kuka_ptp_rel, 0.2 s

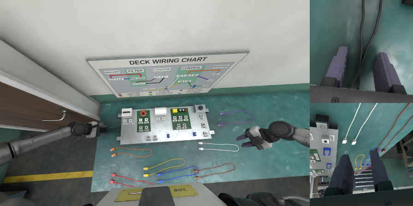R joints 11 105 -64 116 121 -48 54, 193 -484 156, -21 45 -87, -90 -43 0, 28. L joints 62 71 -117 106 99 -27 -73, 321 348 20, 0 -47 -88, -100 0 0, 42. Torso joints 523. Base. Head -4 69. Camera 216 -4 766, 36 -2 -93, -6 -100 0

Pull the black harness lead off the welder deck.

; hold
